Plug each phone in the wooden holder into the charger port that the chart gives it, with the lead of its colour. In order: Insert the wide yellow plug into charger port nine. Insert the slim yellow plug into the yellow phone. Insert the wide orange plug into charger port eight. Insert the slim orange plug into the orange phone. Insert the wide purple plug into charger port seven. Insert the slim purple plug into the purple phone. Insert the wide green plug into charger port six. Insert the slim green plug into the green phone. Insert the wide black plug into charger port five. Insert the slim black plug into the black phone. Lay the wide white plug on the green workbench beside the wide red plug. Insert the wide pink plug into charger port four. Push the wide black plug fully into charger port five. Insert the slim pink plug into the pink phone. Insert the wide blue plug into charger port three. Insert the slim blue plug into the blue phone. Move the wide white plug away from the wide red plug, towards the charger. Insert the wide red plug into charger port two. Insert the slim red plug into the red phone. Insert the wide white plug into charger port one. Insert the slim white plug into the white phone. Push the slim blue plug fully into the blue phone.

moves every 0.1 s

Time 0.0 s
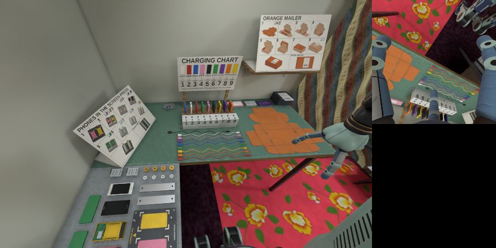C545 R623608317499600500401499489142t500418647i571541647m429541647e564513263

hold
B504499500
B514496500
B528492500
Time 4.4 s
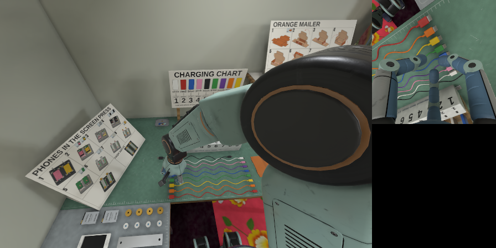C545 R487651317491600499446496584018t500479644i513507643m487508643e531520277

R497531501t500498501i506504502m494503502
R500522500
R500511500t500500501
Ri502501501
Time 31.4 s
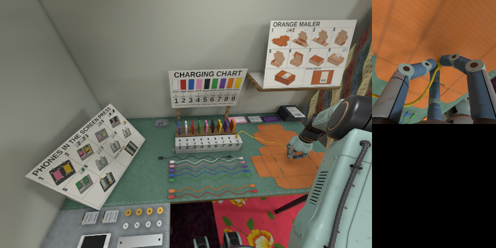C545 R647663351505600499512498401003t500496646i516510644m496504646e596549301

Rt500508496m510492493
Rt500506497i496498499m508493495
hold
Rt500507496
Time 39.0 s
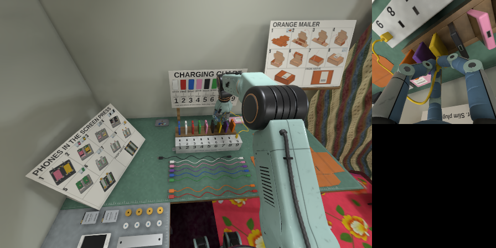C545 R556637397513599501452506588001t500497645i514507643m497506646e550549314

R499508500496510496500
R500508502494502499500
R501508502494494502500
R502506501498492504500
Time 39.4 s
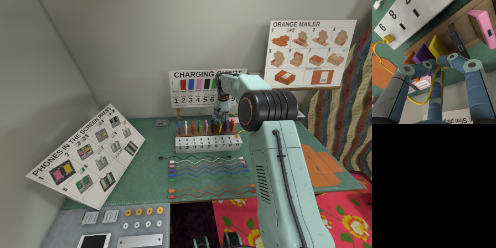C545 R556638397513599494454511588001t500497645i515507643m497506646e549553317

R502506499502495505500
R501505499502499501500
R499505499501502497500
R499505500500502497500
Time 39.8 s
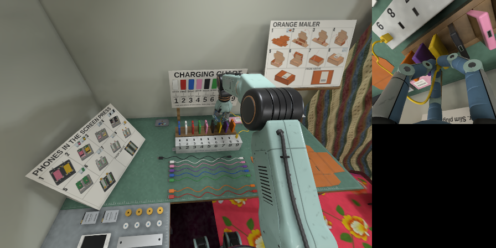C545 R556638397512599497453508588001t500497645i515507643m497506646e550551315

R500505500
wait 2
R500504500t500521485i477489485m526481475
R500503500t500505494i488495494m510490489
R500502500t500486500i501503502m490502499
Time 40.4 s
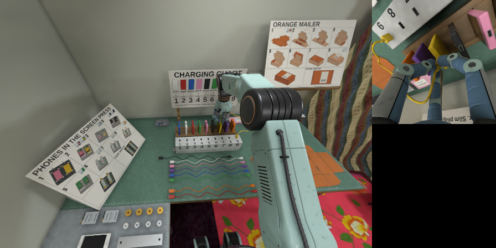C545 R556638397513599497454508588001t500496645i515506643m497506646e550551315

R500501499t500482501i506506504m482507501
Rt500483502i508507504
Rm488506502
R500498500i503502501m495502501
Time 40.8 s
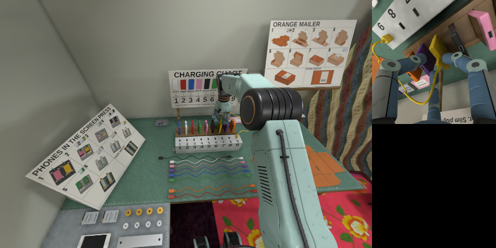C545 R556638396513599497454509588030t500477647i521512647m481512646e550551315

R500496500
R500491500i499499500
R500485500
R497480500
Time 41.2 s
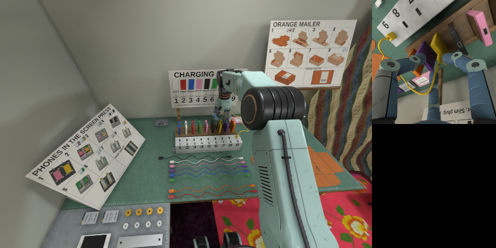C545 R556633396513599497454509588032t500476647i521512647m479512647e550550314

R495479500
R496486500
hold
hold
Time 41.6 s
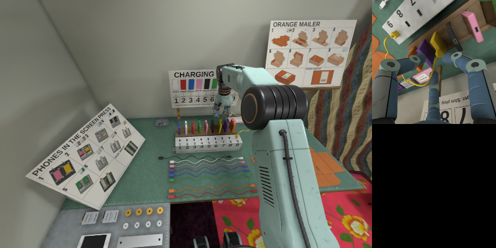C545 R554628396513599497454509588032t500476647i521512647m479512647e549548313

R500500500
hold
hold
R493489500
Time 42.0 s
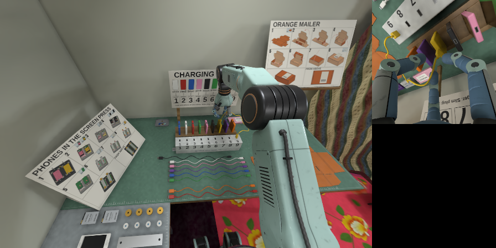C545 R554628396513599497454509588032t500476647i521512647m479512647e549548313

R485476498
R477466491500500501500
R474464483500499502500
R475475468500499503500
